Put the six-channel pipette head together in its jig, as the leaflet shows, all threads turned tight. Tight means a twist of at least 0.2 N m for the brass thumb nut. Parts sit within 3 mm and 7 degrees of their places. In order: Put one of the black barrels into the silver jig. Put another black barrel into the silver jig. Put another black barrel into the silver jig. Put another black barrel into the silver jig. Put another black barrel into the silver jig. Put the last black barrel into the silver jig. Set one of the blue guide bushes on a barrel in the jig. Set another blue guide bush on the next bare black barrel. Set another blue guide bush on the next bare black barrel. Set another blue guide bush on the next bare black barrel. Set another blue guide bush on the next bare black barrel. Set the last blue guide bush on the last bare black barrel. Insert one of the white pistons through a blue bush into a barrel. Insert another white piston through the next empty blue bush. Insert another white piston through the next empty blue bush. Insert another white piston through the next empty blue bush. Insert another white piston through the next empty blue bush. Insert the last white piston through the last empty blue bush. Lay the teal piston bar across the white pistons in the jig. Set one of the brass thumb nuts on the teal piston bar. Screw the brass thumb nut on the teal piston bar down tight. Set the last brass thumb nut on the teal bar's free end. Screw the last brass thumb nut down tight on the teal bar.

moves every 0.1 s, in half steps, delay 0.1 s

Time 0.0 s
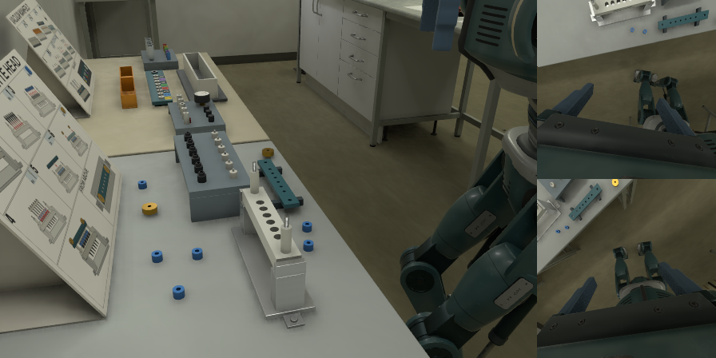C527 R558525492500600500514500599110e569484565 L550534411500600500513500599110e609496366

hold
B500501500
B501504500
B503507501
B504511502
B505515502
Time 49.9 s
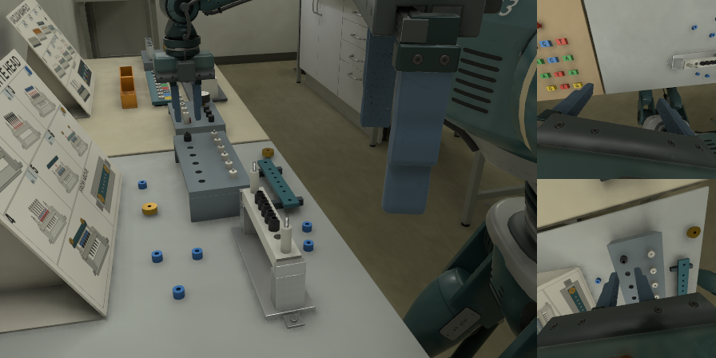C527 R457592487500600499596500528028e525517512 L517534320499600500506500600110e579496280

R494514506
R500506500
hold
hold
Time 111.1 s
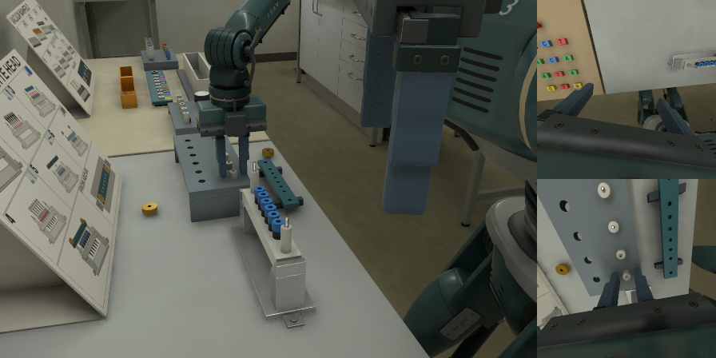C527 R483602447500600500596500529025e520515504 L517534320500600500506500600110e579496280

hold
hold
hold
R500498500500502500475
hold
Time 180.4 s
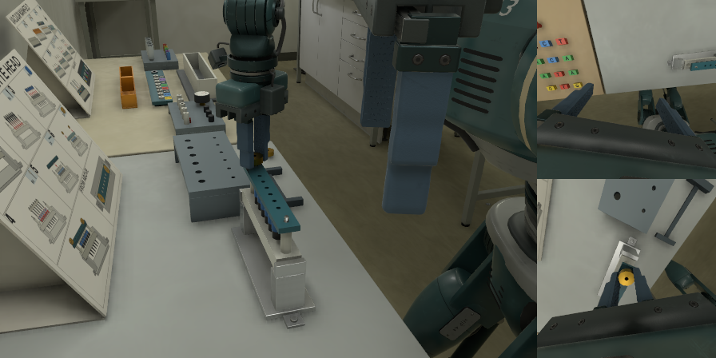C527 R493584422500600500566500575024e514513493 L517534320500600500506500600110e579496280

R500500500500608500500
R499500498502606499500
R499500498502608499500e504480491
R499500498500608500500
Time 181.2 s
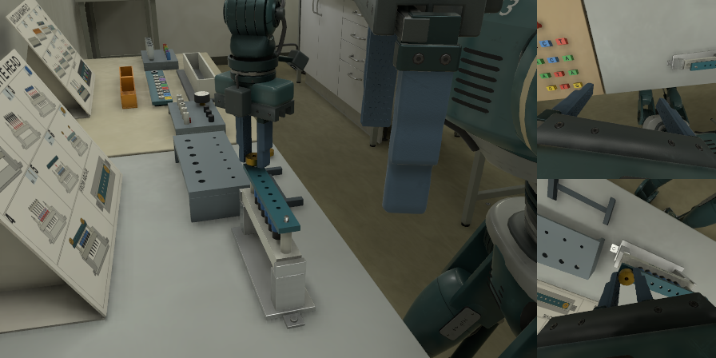C527 R493584422500600500574500433024e515506490 L517534320499600500506500600110e579496280

R499500498500608500500
R497500499500608500500e507474486
R497500499500608500500
R497500499500608500500
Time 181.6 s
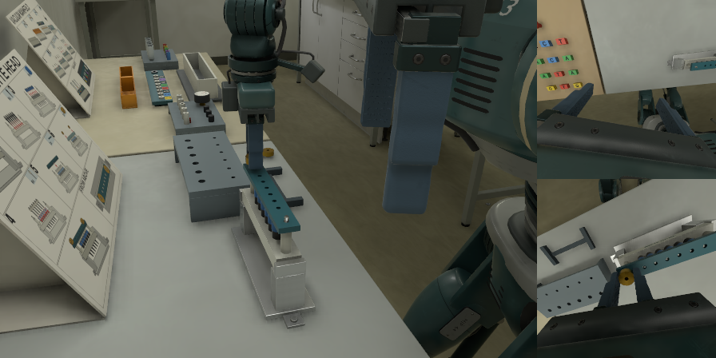C527 R493584422500600500504500400024e517501488 L517534320499600500506500600110e579496280

R497500499500608500500
R497500499500606500500
R497500499500606500500
R497500499500606500500e512468474
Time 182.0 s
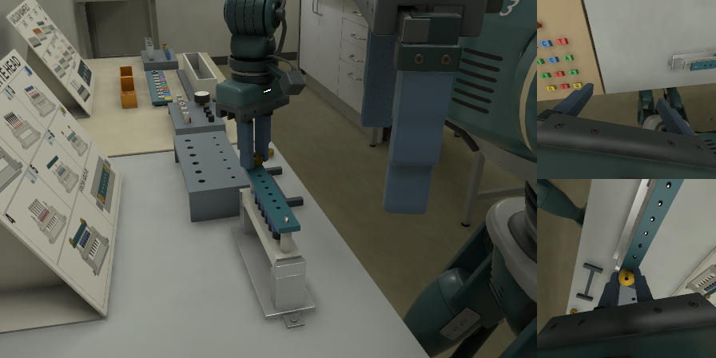C527 R493584422500600500432500427024e519496484 L517534320499600500506500600110e579496280

R497500499500608500500
R497500499500608500500
R497500499500600500500
R497498499500564500500
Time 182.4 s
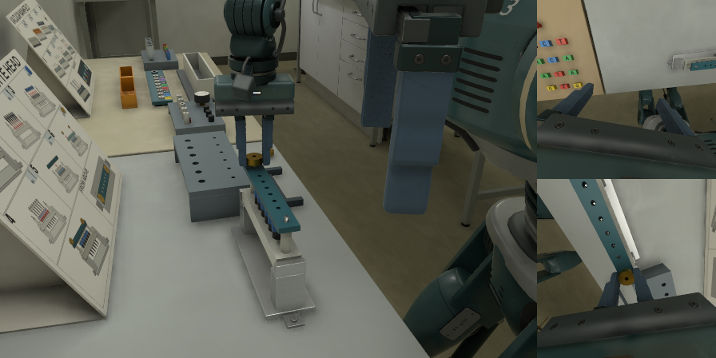C527 R493584422500600500400500497024e521489479 L517534320500600500506500600110e579496280

hold
hold
hold
R499500498500500500510
hold
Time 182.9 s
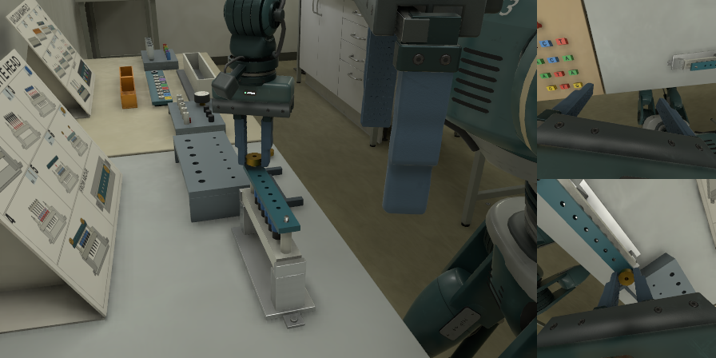C527 R493584422500600500401500516024e522487477 L517534320500600500506500600110e579496280

hold
R500500500
R500500500500474500500
R500500500500430500500
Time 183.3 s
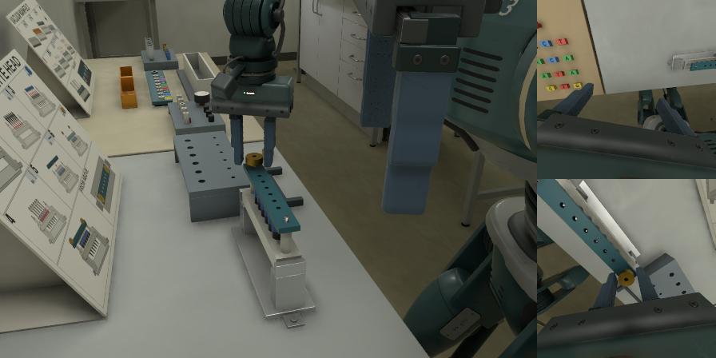C527 R493584422500600500401500516034e522487477 L517534320500600500506500600110e579496280

R501500502500400500500
R501500502500390500500
R500500500500388500500
R500500500500386500500
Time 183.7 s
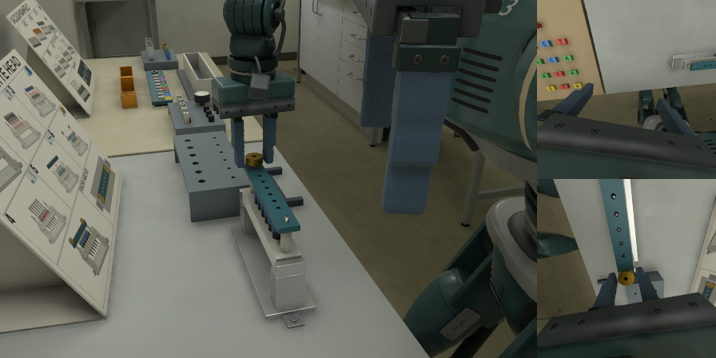C527 R493584422500600500411500454034e520492482 L517534320500600500506500600110e579496280

R500500500500388500500
R500500500500388500500e493524514
R500500500500388500500
R500500500500388500500
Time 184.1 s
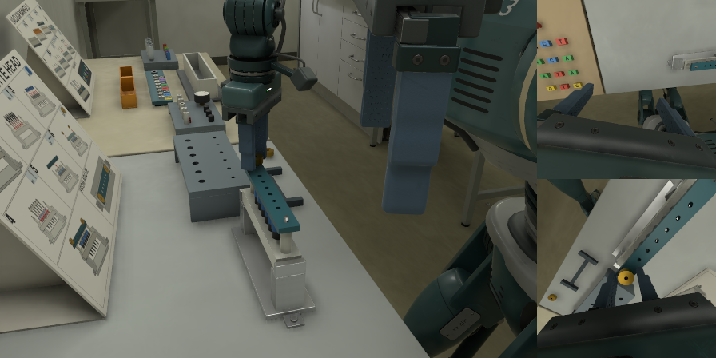C527 R493584422500600500475500403034e518498486 L517534320499600500506500600110e579496280

R500500500500388500500
R500500500500386500500e493520512
R500500500500388500500
R500500500500388500500
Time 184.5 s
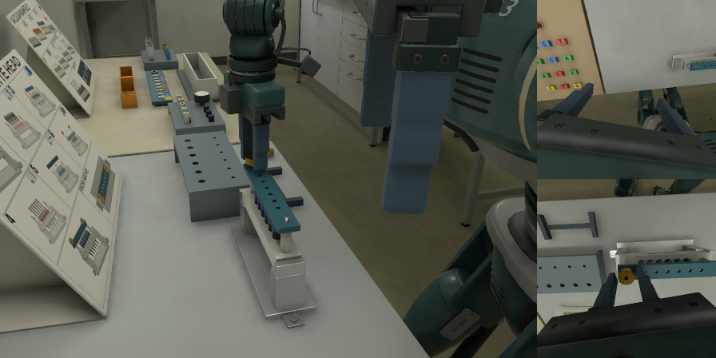C527 R493584422500600500555500416034e516504489 L517534320500600500506500600110e579496280

R500502500500386500500
R500500500500388500500e497518507
R500500500500388500500
R500500500500386500500
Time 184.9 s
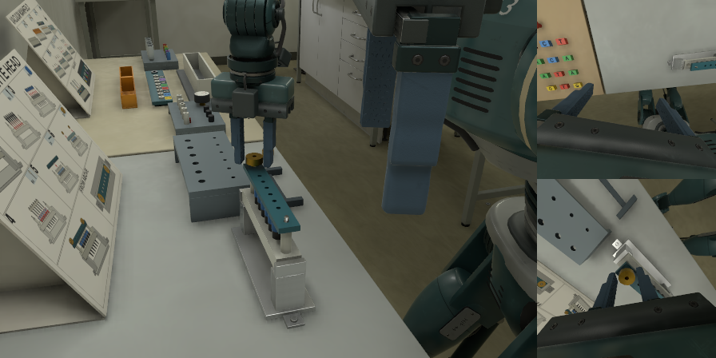C527 R493584422500600500599500484034e515508491 L517534320499600500506500600110e579496280

R501500502500388500500e497514507
R500500500500388500500
R500500500500388500500
R500500500499388498500
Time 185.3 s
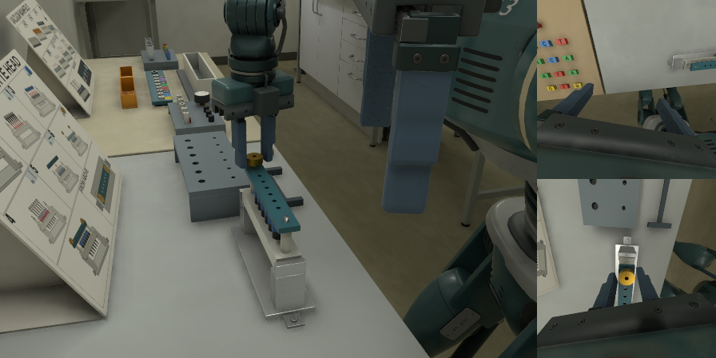C527 R493584422500600500577500563034e514512492 L517534320500600500506500600110e579496280

R500500500500388500500e497512499
R500500500500388500500
R502500499500388500500
R500500500500388500500e498514504
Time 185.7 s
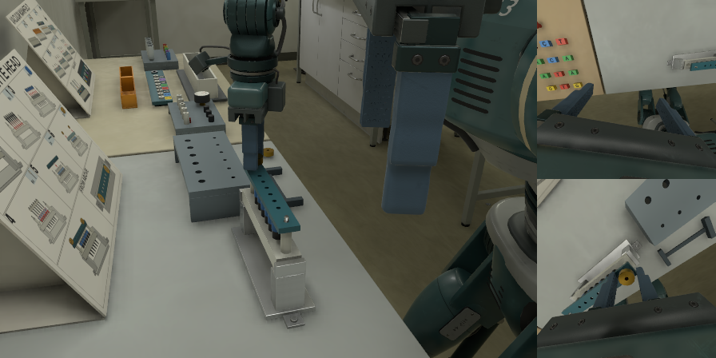C527 R493584422500600500505500600034e514515493 L517534320499600500506500600110e579496280

R498500501500412500500
R500500500500458500500
R500500500500490500500
hold
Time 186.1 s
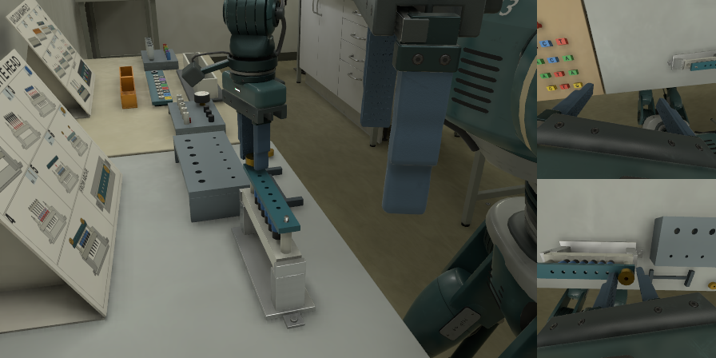C527 R493584422500600500448500585034e513518494 L517534320500600500506500600110e579496280

hold
R500500500500500500466
hold
hold
hold
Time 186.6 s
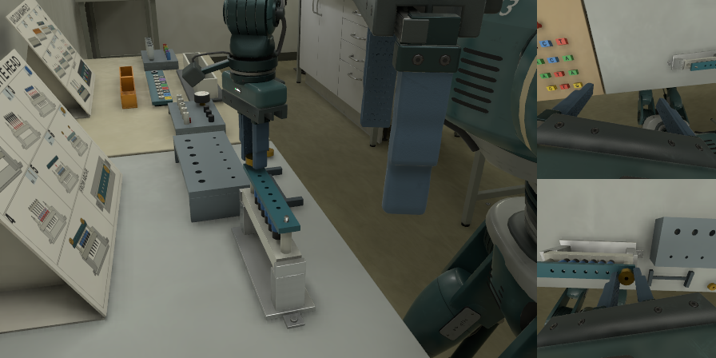C527 R493584422500600500447500585025e513518494 L517534320500600500506500600110e579496280

R500500500500524500500
R500500500500568500500e501488494
R500500500500600500500
R500500500500612500500
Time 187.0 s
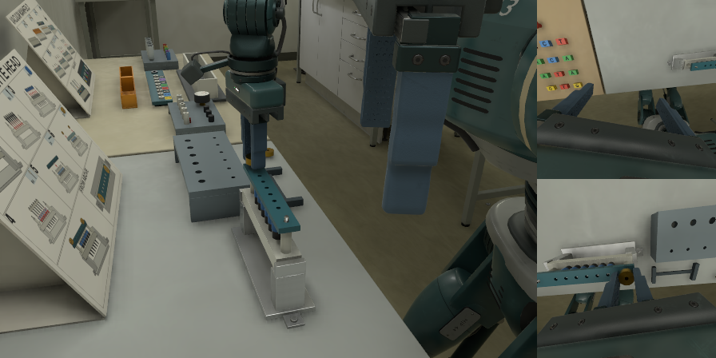C527 R493584422500600500468500595024e513517493 L517534320500600500506500600110e579496280

R500500500500612500500
R500500500500610500500e503482493
R500500500500610500500
R500500500500612500500
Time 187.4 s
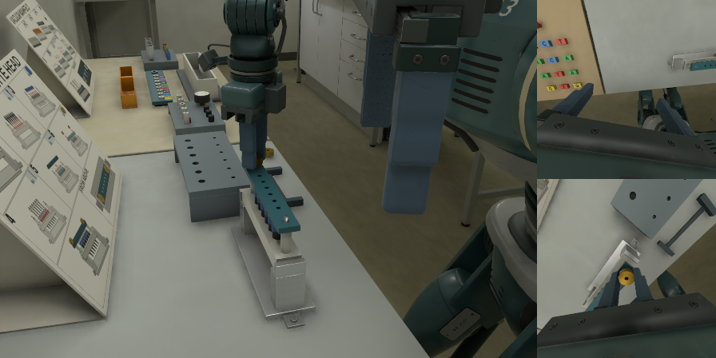C527 R493584422500600500547500588024e514514493 L517534320500600500506500600110e579496280

R500500500500612500500
R500500500500612500500e503482493
R499500498500612500500
R499500498500612500500e504478491
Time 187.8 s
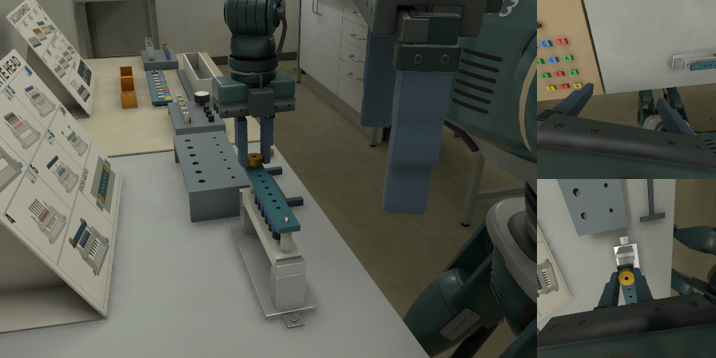C527 R493584422500600500597500524024e514510492 L517534320500600500506500600110e579496280

R499500498500612500500
R499500498500612500500
R499500498500612500500e505478490
R499500498500612500500
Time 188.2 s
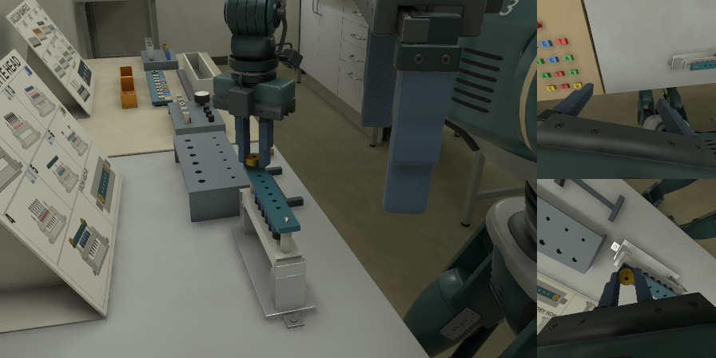C527 R493584422500600500584500445024e515506490 L517534320500600500506500600110e579496280

R499500498500612500500
R497500499500612500500
R497500499500610500500e507472486
R497500499500612500500
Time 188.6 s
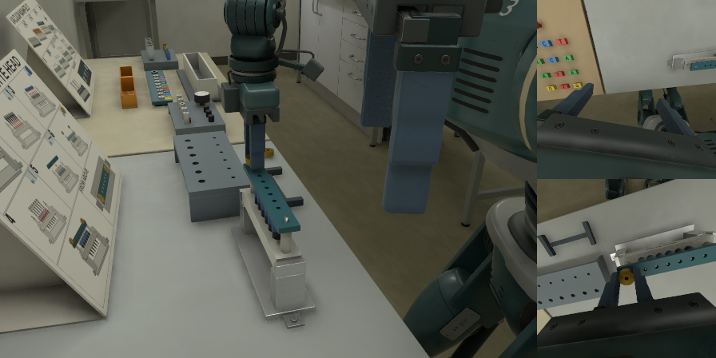C527 R493584422500600500516500401024e516502488 L517534320499600500506500600110e579496280

R497500499500612500500
R497500499500612500500
R497500499500612500500
R497500499500612500500e514468477
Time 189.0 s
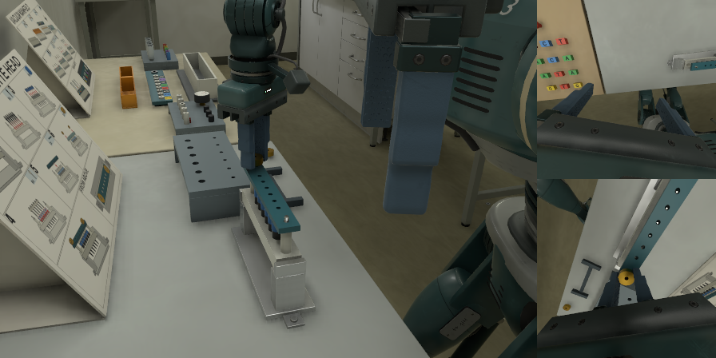C527 R493584422500600500439500421024e518496485 L517534320500600500506500600110e579496280

R497498499500612500500
R497498499500612500500
R497498499500588500500
R497498499500542500500
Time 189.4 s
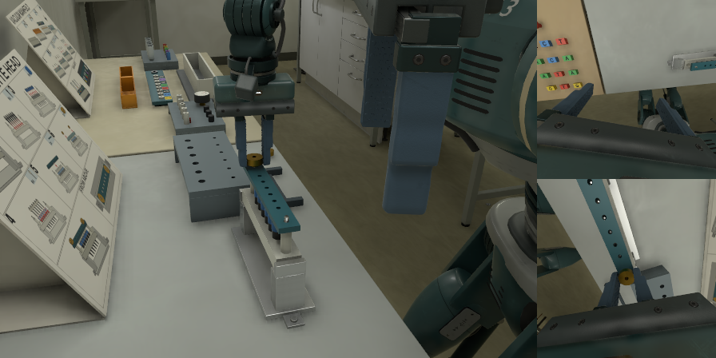C527 R493584422500600500400500493024e521489479 L517534320499600500506500600110e579496280

hold
hold
R497498499500500500510
hold
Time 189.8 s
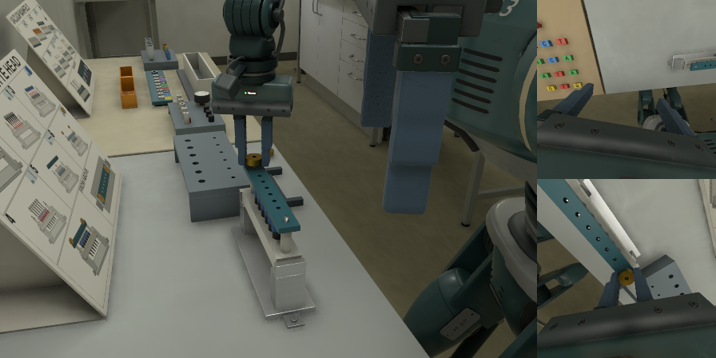C527 R493584422500600500401500511024e522488478 L517534320500600500506500600110e579496280

hold
R502500499500498500500
R502500499500490500500
R500500500500452500500
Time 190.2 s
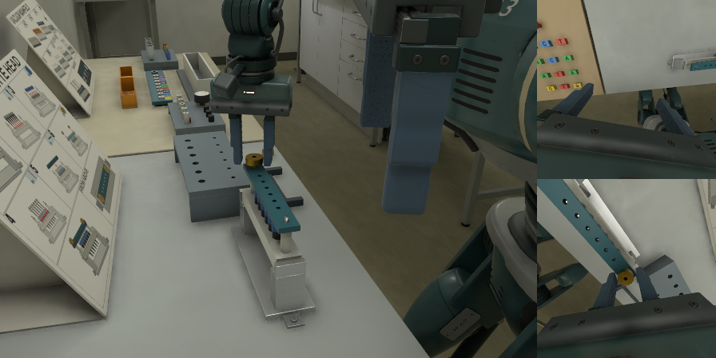C527 R493584422500600500401500512034e522488478 L517534320500600500506500600110e579496280

R500502500500412500500
R501502502500394500500
R501500502500388500500
R500500500500388500500
